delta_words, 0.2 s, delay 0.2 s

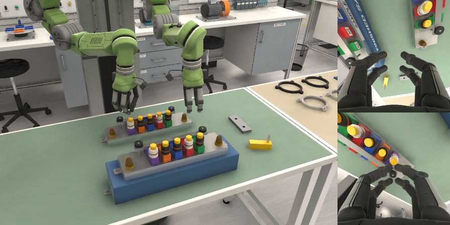R -159 548 928, -6 100 4, -47 0 -88, 4, tips 18 -10 147, 18 10 146, -18 10 146, -18 -10 146. L 87 515 891, 7 100 0, -8 0 100, 29, tips 19 22 147, 18 -23 146, -18 -22 146, -18 23 147. Base. Camera 680, 0 52 85, 100 0 0

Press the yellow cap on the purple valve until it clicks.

R left 1 down 16 away 1t500500500i500500500m500499500r500500500 L right 0 close 1t500500500i500500500m500500500r500500500 B500500500
